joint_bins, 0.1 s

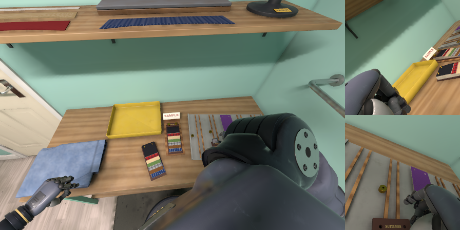R joints -52 18 24 106 -9 -31 77, 185 -516 50, 18 0 -98, 49 -87 9, 62, tips 15 -5 125, 15 99 126, 6 44 74, -10 40 66, -22 39 59. L joints 6 47 -25 97 110 -48 -78, 451 176 190, 18 -46 -87, -30 81 -50, 0, tips 21 -44 80, 18 -48 125, 6 -44 75, -10 -40 66, -22 -38 60. Torso joints 870. Base. Head -42 52. Camera 106 -50 795, 46 -41 -79, -67 -74 0

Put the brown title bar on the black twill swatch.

134 115 134 128 121 127 133 163 128 128 128 128 128 128 128 128 128 128 128 128 128 128 128 128 128 128 128 128 128 128 0 128 128 128 128 128 128 128 128 128 128 128 128 128 128 128 128 128 128 128 128 128
